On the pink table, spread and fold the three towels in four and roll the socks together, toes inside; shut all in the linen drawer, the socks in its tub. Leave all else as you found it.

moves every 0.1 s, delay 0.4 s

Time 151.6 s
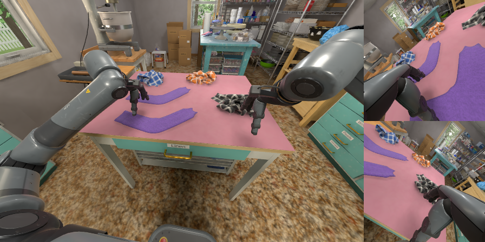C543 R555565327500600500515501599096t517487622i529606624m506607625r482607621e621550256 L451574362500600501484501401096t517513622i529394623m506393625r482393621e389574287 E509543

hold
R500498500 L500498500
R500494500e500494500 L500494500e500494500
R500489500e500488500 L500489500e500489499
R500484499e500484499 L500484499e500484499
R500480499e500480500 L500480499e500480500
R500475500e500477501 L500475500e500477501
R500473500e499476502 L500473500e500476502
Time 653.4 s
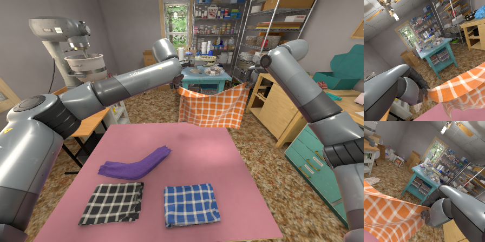C537 R581553403492598520496480598000t516547620i524556624m506555624r487550621e600556292 L492553399511597520503520402000t516450620i524442625m506449623r487450621e421537307 E500537

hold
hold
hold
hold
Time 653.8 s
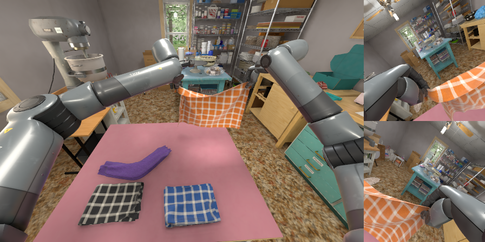C537 R581553403492598520496480598000t516547620i524556624m506555624r487550621e600556292 L492553399511597520503520402000t516450620i524442625m506449623r487450621e421537307 E500537

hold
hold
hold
R500501500 L499501500500500501500
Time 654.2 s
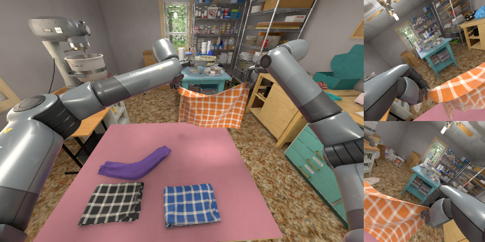C537 R581553403492598520496480598000t516547620i524556624m506555624r487550621e600556292 L492553399511597520503520402000t516450620i524442625m506449623r487450621e421537307 E500537

R501502500501500500500 L497502500
R502504501 L496504500501500501500
R503504501501500500500 L494505501501500502500
R502505502 L493506501501500502500
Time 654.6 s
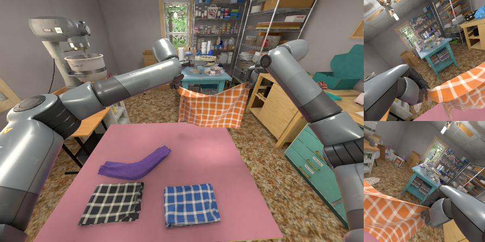C537 R581554403492598520496480598000t516547620i524556624m506555624r487550621e600557292 L492554399511597520502520402000t516450620i524442625m506449623r487450621e421537307 E500537

R503506502501500500500 L492506501502500502500
R503507502502500500500 L493506501
R503505501 L494505501501500501500
R502503500 L496504501
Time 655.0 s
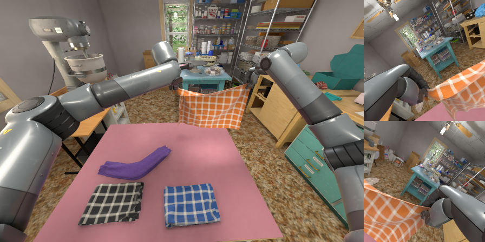C537 R582555403492597521497478598000t516547620i524556624m506555624r487550621e600558292 L490556399508597521502521402000t516450620i524442625m506449623r487450621e419538307 E500537

R502502500 L497503500500500501500
R501501500
hold
R500500500 L499499500
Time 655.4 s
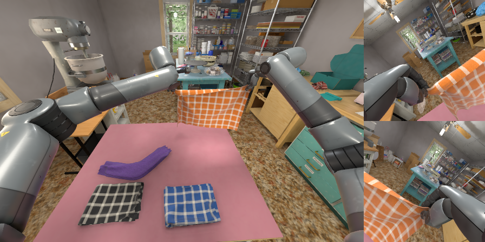C537 R583558404492597523497476597000t516547620i524556624m506555624r487550621e601559291 L487558400507597523502523403000t516450620i524442625m506449623r487450621e417540306 E500537

hold
hold
hold
hold
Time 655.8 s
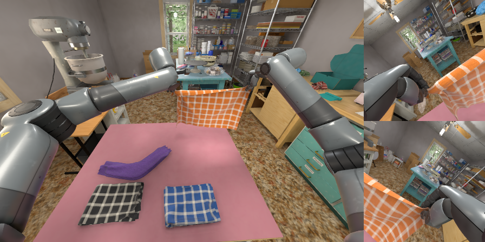C537 R583558404492597523497477597000t516547620i524556624m506555624r487550621e601560291 L487559400506597523502523403000t516450620i524442625m506449623r487450621e417540306 E500537

hold
hold
hold
hold
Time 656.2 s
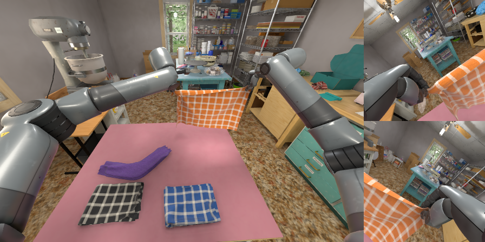C537 R583558404492597523497477597000t516547620i524556624m506555624r487550621e601560291 L487558400506597523502523403000t516450620i524442625m506449623r487450621e417540306 E500537

hold
hold
hold
hold
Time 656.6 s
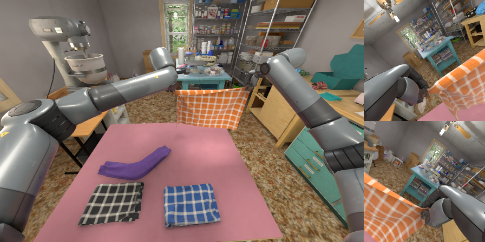C537 R583558404492597523497477597000t516547620i524556624m506555624r487550621e601560291 L487558400506597523502523403000t516450620i524442625m506449623r487450621e417540306 E500537

hold
hold
hold
hold
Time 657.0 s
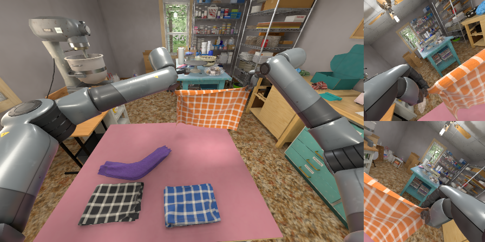C537 R583558404492597523497477597000t516547620i524556624m506555624r487550621e601560291 L487558400506597523502523403000t516450620i524442625m506449623r487450621e417540306 E500537

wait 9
R497500502501500500500 L496500502
R493501504502500500500 L493501504501502501500
R488502507502499500500 L489502507501503501500
R485503509503499500500 L485504509500504500500e494499498
R483505510504500500500 L484506511501504500500
R482508510504500500500 L483507511502504501500
R482510511504499500500 L483510511501504501500
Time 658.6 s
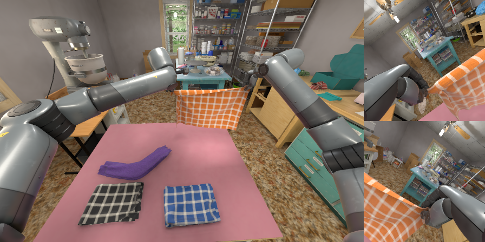C537 R581559406492597525497475597000t516547620i524556624m506555624r487550621e600560292 L485559401505597524500524403000t516450620i524442625m506449623r487450621e416540306 E500537

R483512511504499500500 L484512510502503500500
R485515509504500500500 L486514509503502500500
R487517508504500500500e498508499 L487517508503501500500
R489518507505500501500e499510498 L489519507503500500500
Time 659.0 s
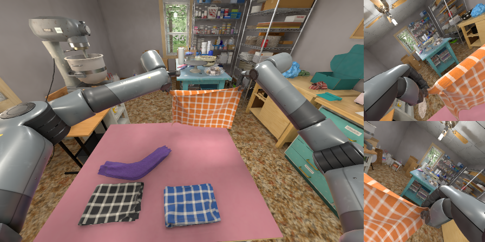C537 R573561410491595530496470595000t516547620i524556624m506556624r487550621e596563294 L478561406506597525493525403000t516450620i524442625m506449623r487450621e413541304 E500537

R492519506504500501500 L491520506504500499500
R493522504503500500500 L493521504504500499500
R495522502503500500500 L496522502
R502521498 L502521498501500500500
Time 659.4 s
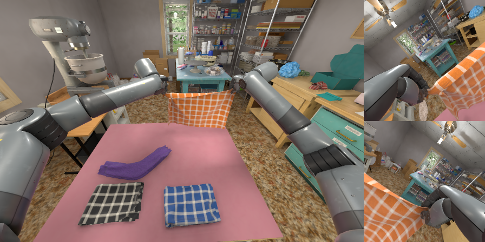C537 R567568415491593535496464593000t516547620i524556624m506556624r487550621e595567294 L472568411507596528491529405000t516450620i524442625m506449623r487450621e410546303 E500537

R510517493 L509518493501500500500
R515514489 L515513488e498505498
R516512486 L516511486
R515511485 L515511486
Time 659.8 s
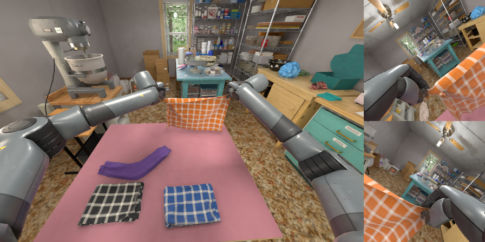C537 R564578416491591540496460591000t516547620i524556624m506555624r487550621e595573292 L469578412507594532492533406000t516450620i524442625m506449623r487450621e408552302 E500537

R514511486 L514512486
R513512486 L514512485
R513512485499500500500 L514512484499500500500
R513511483498500500500 L513511483498500500500
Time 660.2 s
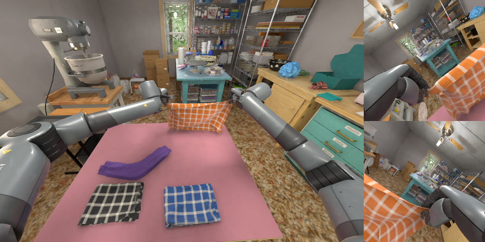C537 R570584412491591540496460591000t516547620i524556624m506555624r487550621e600577286 L475584408507594533492534406000t516450620i524442625m506449623r487450621e407554302 E500537

R512510483498500500500 L512510483498500500500
R511511483498500500500 L510510483498500500500
R508512482 L508511482
R506512481498500500500 L506513482498500500500e496503497
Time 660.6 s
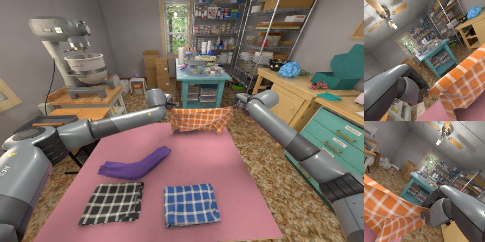C537 R576589405491591539496460592000t516547620i524556624m506556624r487550621e605579278 L481589401507594532492533406000t516450620i524442625m506449623r487450621e407557301 E500537

R504512481 L504514481e495501497
R503513482499500499500 L504513481499501500500e494503496
R503515482 L503514481498501500500e495506496
R503513482498500500500 L502514482
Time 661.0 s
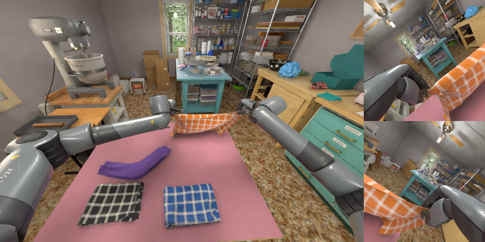C537 R581595397491592537496462593000t516547620i524556624m506556624r487550621e610580271 L485595393507595530492530405000t516450620i524442625m506449623r487450621e406560300 E500537

R502514482 L502513482499500500500
R501513484499499500500 L502512483499500501500
R501511486 L501511486
R501508489499500500500 L501509490499500500500
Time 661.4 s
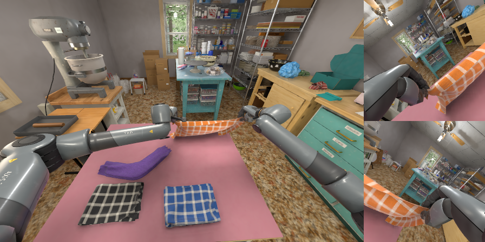C537 R582601389491593536496464593000t516547620i524556624m506556624r487550621e613582263 L487601385507596528491528404000t516450620i524442625m506449623r487450621e404562298 E500537

R500505493 L500506493
R500503497 L500502496
R500501499
L500500500
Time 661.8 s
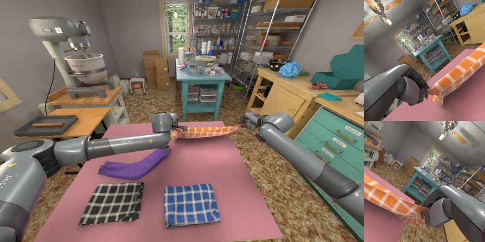C537 R583606382491594534496465594000t516547620i524556624m506556624r487550621e615583257 L488606378506596527491527404000t516450620i524442625m506449623r487450621e402565297 E500537

hold
hold
hold
R500501496 L500501496
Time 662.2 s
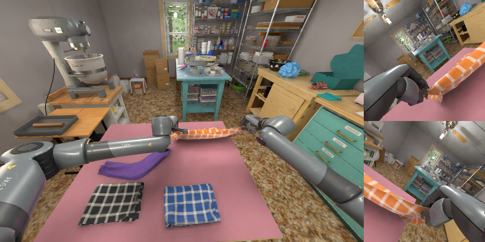C537 R583607381491594533496466594000t516547620i524556624m506556624r487550621e615584256 L488607376507596526491527404000t516450620i524442625m506449623r487450621e402565297 E500537

R500503492 L500503492499501500500
R500505488 L500506488499502500500
R500507484500501500500 L500507485499503500500
R500509482 L500508482498503500500
R501509481e505499481 L501509480498502500500
R501510480 L501510480498502501500
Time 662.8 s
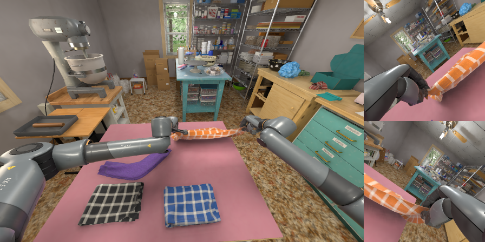C537 R583608378491594534496466594000t516547620i524556624m506556624r487550621e616584253 L488608374507596526490526404000t516450620i524442625m506449623r487450621e401566295 E500537

R501510480 L501509480498502501500e495499496
R500510480 L500510480497502500500
R500509480500501500500 L500510480497502500500
R500510479 L500510480497501500500
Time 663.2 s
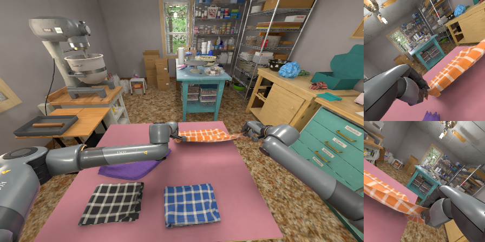C537 R583612370491594534497466594000t516547620i524556624m506556624r487550621e617584245 L488612366508597523487524404000t516450620i524442625m506449623r487450621e398567293 E500537

R500510479 L501509480
R500511480 L501510480498500501500
R501510480 L501510480497500501500
R500510480 L501510480497500500500
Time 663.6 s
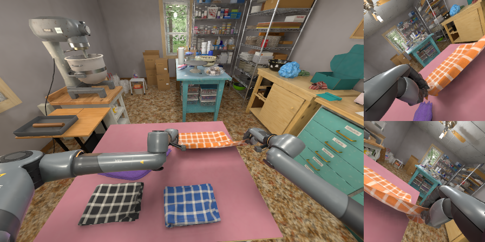C537 R583616361491594534498466594000t516547620i524556624m506556624r487550621e618586236 L488616357508598519484520403000t516450620i524442625m506449623r487450621e395568290 E500537

R500511480 L500510481497500500500e498502497
R500512480 L500510481497500501500
R500511481 L500511481497501501500
R500513481 L501512481
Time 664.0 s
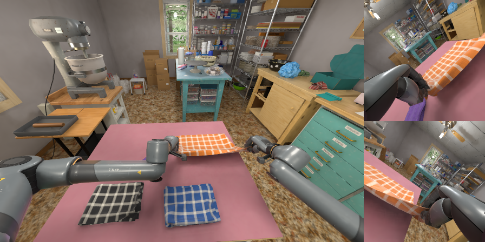C537 R584621352492594534498466594000t516547620i524556624m506556624r487550621e617587226 L489621348507598516484517403000t516450620i524442625m506449623r487450621e394571288 E500537

R500513482500499500500 L500513482498500501500
R500515484501499500500 L500515484497500501500
R500518487501500500500 L501517488
R500518493501500500500 L500518494499500500500
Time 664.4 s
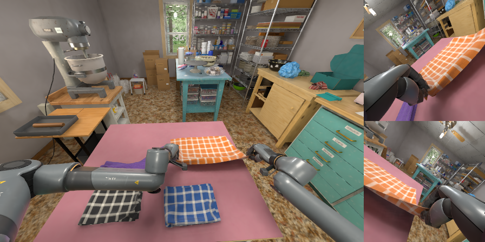C537 R584626344492594534498466594000t516547620i524556624m506556624r487550621e614588217 L489626339506599512483513402000t516450620i524442625m506449623r487450621e393573286 E500537

R499517499501500500500 L500517499e501505499
R499513502501500500500 L500513502
R500509502501500500500 L500509502
R500504501
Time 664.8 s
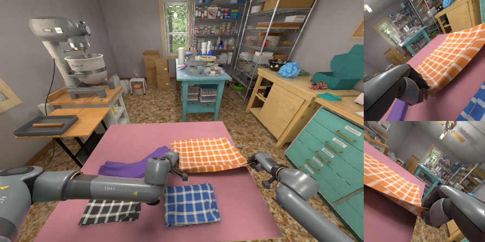C537 R584633337491593535497465593000t516547620i524556624m506556624r487550621e610592211 L489633333505599509483510402000t516450620i524442625m506449623r487450621e394577285 E500537

hold
hold
hold
E500504
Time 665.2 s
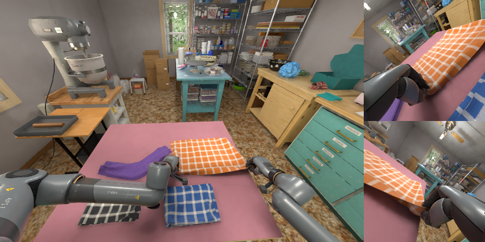C537 R584638338491593537497463593000t516547620i524556624m506556624r487550621e608595211 L489638334505599509483510402000t516450620i524442625m506449623r487450621e394578285 E500537

E500523
E500548
E500565
E500562
hold
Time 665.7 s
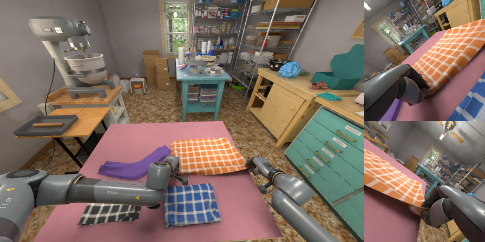C538 R584638338491593537497463593000t516547620i524556624m506556624r487550621e608594211 L489637334506599509483510402000t516450620i524442625m506449623r487450621e394578285 E500538

hold
hold
hold
hold
